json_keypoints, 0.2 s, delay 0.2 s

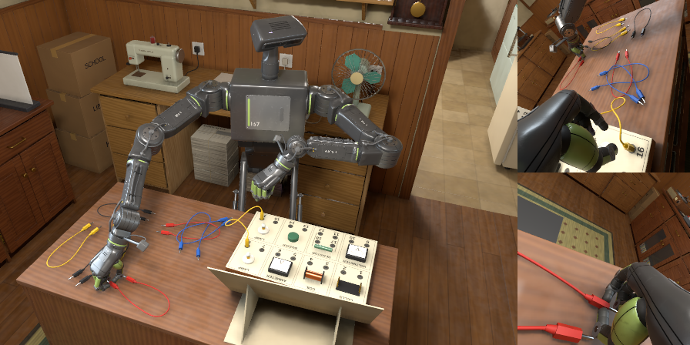R 666 -448 775, 0 -1 -100, 80 -59 0, 1, tips 18 35 105, 19 58 106, 6 43 70, -10 40 63, -21 39 56. L 355 1 914, -2 -5 -100, -49 87 -3, 11, tips 15 -28 124, 15 -65 125, 6 -43 74, -10 -40 66, -21 -39 59. Base. Camera 1494 65 1827, -81 -6 -58, -8 100 1
{"right": {"points": [666.7, -446.5, 894.7, 658.2, -441.5, 774.7, 674.7, -453.7, 774.8], "thumb": [17.5, 35.4, 104.8], "index": [19.0, 58.4, 106.0], "middle": [6.1, 43.5, 70.4], "ring": [-10.1, 39.7, 62.8], "little": [-20.8, 38.8, 56.4]}, "left": {"points": [357.4, 6.4, 1034.2, 347.6, 14.3, 913.9, 362.8, -12.7, 914.9], "thumb": [15.4, -28.3, 124.1], "index": [14.9, -65.5, 125.2], "middle": [6.1, -43.2, 74.1], "ring": [-10.1, -39.6, 66.5], "little": [-21.4, -39.1, 59.4]}, "base": [0.0, 0.0, 0.000]}

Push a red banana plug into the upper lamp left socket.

{"right": {"points": [666.6, -446.1, 940.8, 658.1, -441.3, 820.8, 674.2, -453.2, 820.9], "thumb": [18.4, 46.8, 100.2], "index": [20.4, 47.8, 101.6], "middle": [6.1, 43.5, 66.3], "ring": [-10.1, 40.2, 58.7], "little": [-20.7, 39.6, 52.9]}, "left": {"points": [357.1, 6.3, 1034.1, 347.2, 14.3, 913.8, 362.5, -12.9, 914.8], "thumb": [15.6, -27.8, 124.4], "index": [14.9, -66.3, 125.2], "middle": [5.7, -43.3, 73.7], "ring": [-10.2, -39.8, 65.7], "little": [-21.1, -39.1, 59.5]}, "base": [0.0, 0.1, 0.000]}
